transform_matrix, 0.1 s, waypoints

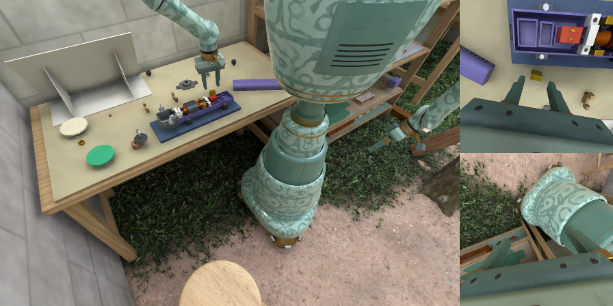R -23 -343 644, 11 44 -89, -53 78 32, 110. L 191 368 836, 0 0 -100, -35 94 0, 46. Base. Camera -665 310 1408, 64 -1 -77, -3 -100 -1
right matrix: -0.838 -0.533 0.113 -0.023 -0.437 0.782 0.444 -0.343 -0.325 0.323 -0.889 0.644; gripper: 0.110
left matrix: -0.936 -0.352 -0.001 0.191 -0.352 0.936 0.005 0.368 0.000 0.005 -1.000 0.836; gripper: 0.046
base: 0.000 0.000 0.000

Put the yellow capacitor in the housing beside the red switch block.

right matrix: -0.832 -0.541 0.120 -0.023 -0.439 0.775 0.454 -0.343 -0.338 0.325 -0.883 0.643
left matrix: -0.938 -0.347 -0.001 0.191 -0.347 0.938 0.005 0.367 -0.001 0.005 -1.000 0.815
base: 0.000 0.000 0.001
